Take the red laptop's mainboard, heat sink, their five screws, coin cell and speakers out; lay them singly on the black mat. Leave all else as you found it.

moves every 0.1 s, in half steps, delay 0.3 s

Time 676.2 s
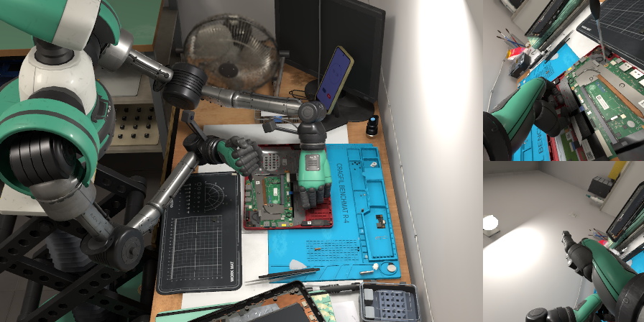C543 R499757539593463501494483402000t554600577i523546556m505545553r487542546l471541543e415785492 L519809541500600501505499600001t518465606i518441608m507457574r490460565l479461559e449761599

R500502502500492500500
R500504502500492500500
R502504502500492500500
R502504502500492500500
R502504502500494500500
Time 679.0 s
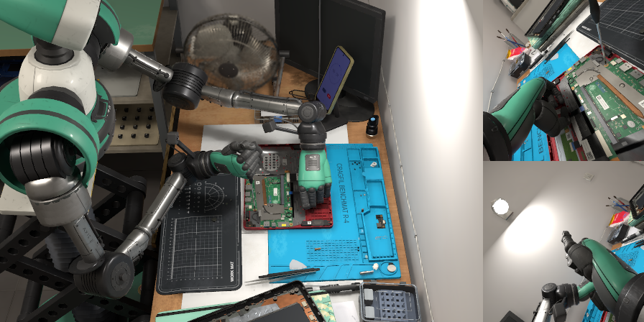C543 R496758544581463546543483411000t554600577i523546556m505545553r487542546l471541543e411784470 L519809541500600501505499600001t518465606i518441608m507457574r490460565l479461559e449761599

R494502505500470500500 L498512502
R492502503500468498500
R492502503500468498500 Li498495503
R494502501500470500500
R494502501500470500500
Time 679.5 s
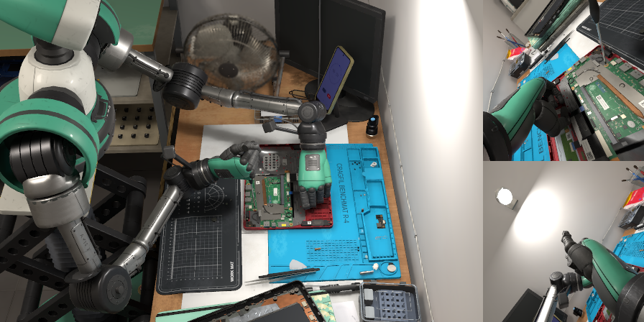C543 R494758546567463565564483425000t554600577i523546556m505545553r487542546l471541543e412780459 L519809541500600501505499600001t518465606i518441608m507457574r490460565l479461559e449762599

R494502501500470498500
R494502501500472498500
R496502500500478500500
R498502500502486500500
hold
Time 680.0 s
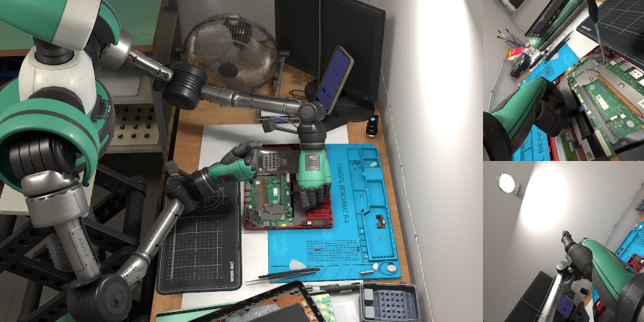C543 R491758547547463580581482444000t554600577i523546556m505545553r487542546l471541543e415774448 L519809541500600501505499600001t518465606i518441608m507456574r490460565l479461559e449762599

hold
hold
R502500500500500500500
hold
Li499496503
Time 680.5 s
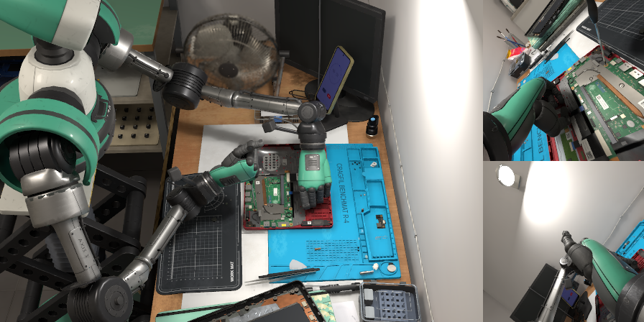C543 R490758547540463583585483451000t554600577i523546556m505545553r487542546l471541543e416772446 L519809541500600501505499600001t518465606i518441608m507456574r490460565l479461559e449762599

hold
R502498500
hold
hold
R502498500
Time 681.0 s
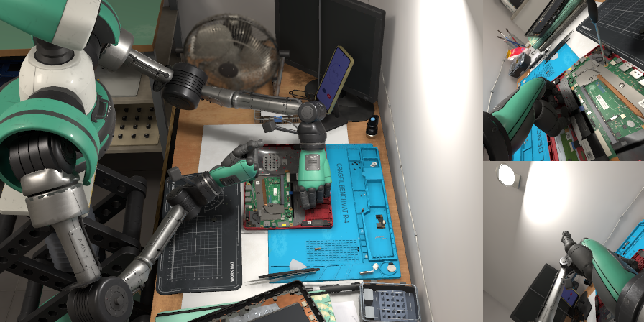C543 R490758547540463584585483451000t554600577i523546556m505545553r487542546l471541543e416772446 L519809541500600501505499600001t518465606i518441608m507456574r490460565l479461559e449762599

R500496500
R500496500
R502496500
R502496500
R502494500
R500494500
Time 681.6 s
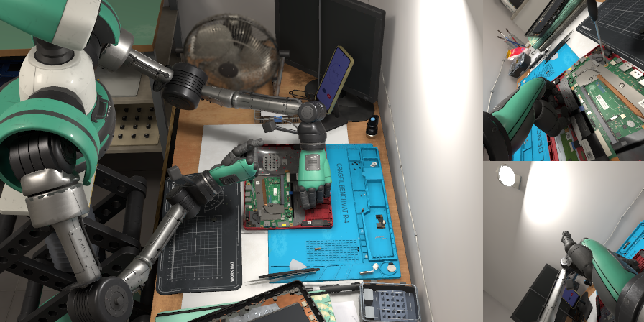C543 R490757547540463583585483451000t554600577i523546556m505545553r487542546l471541543e416772446 L519809541500600501505499600001t518465606i518441608m507456574r490460565l479461559e449762599

hold
Li499497503
hold
hold
R503502506
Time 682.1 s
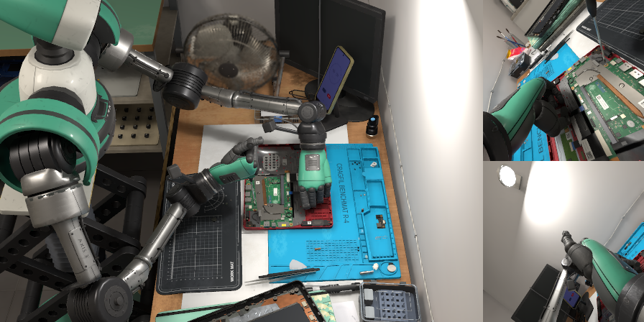C543 R490756547540463583585483451000t554600577i523546556m505545553r487542546l471541543e416772446 L519809541500600501505499600001t518465606i518441608m507456574r490460565l479461559e449762599

R503506512
R503506510
R502506504
hold
R500502500
hold
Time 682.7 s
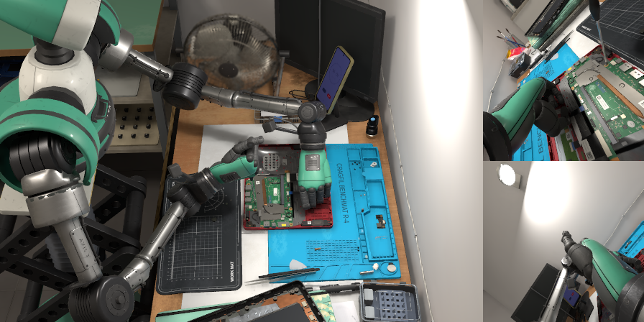C543 R491757548540462583585483451000t554600577i523546556m505545553r487542546l471541543e416773448 L519809541500600501505499600001t518465606i518441608m507457574r490460565l479461559e449762599

hold
R505502506
R505502510
R505502510
R502502504
Li499496503
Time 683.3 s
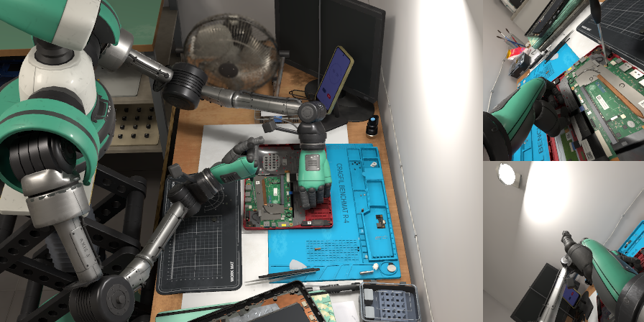C543 R491758549540462583585483451000t554600577i523546556m505545553r487542546l471541543e416773448 L519809541500600501505499600001t518465606i518441608m507457574r490460565l479461559e449762599

hold
hold
R504502500
R506502499
hold
